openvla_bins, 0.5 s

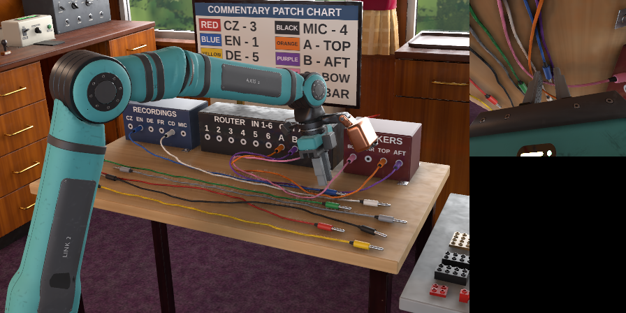R 221 54 1499, 25 94 24, 51 -34 79, 21. Camera 648, -5 -93 -36

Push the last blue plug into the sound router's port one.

134 134 126 128 129 129 36
